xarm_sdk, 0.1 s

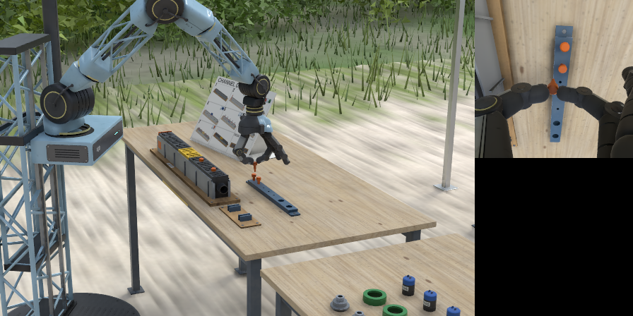R 665 168 101, 1 1 -100, 86 52 2, 9, tips 0 -19 158, 30 106 171, 0 14 160, -30 107 171. Base. Camera 989 -2410 925, -14 94 -30, 99 15 0
arm.set_servo_cartesian([665.2, 168.2, 101.3, 179.1, 0.0, 121.1])
arm.set_gripper_position(52)
arm.move_thumb(0.0, -18.6, 158.1)
arm.move_index(30.3, 105.5, 170.7)
arm.move_middle(0.0, 13.9, 159.9)
arm.move_ring(-30.3, 106.5, 170.6)
base.move(0.0, 0.0, 0.0)

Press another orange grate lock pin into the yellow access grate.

arm.set_servo_cartesian([606.9, 200.0, 127.1, 179.4, -0.1, 121.1])
arm.set_gripper_position(0)
arm.move_thumb(0.0, -13.8, 155.7)
arm.move_index(30.3, 97.5, 174.7)
arm.move_middle(0.0, 6.0, 155.7)
arm.move_ring(-30.3, 100.5, 174.6)
